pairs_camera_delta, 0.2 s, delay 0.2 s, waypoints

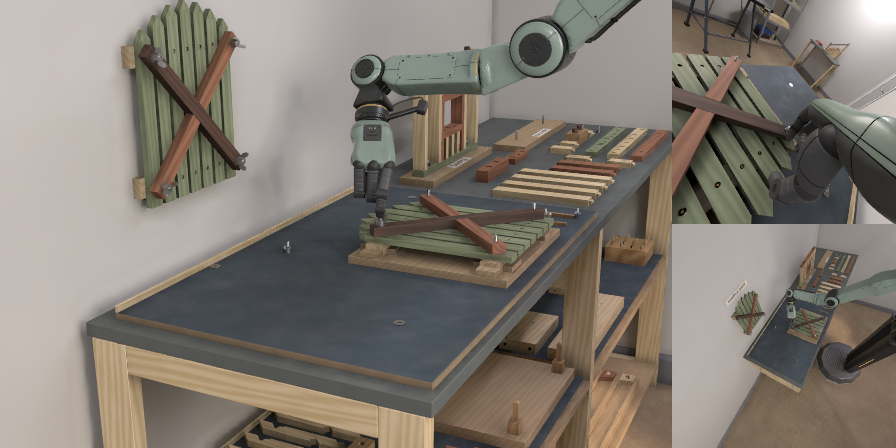R 85 -29 1756, 1 96 29, -7 29 -95, 40, tips 20 16 140, 19 97 141, 8 52 89, -13 48 80. Base. Camera 580, -2 -96 -29

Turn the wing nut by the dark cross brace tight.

position x=+2 y=-1 z=-1 rotation rx=+0.0 ry=-0.1 rz=-0.3 grip=-3 thumb thumb_x=+1 thumb_y=+3 thumb_z=-5 index index_x=+1 index_y=-5 index_z=-5 middle middle_x=+0 middle_y=+0 middle_z=-1 ring ring_x=+0 ring_y=+0 ring_z=+0 | base forward=+0 left=+0 turn_left=+0.0
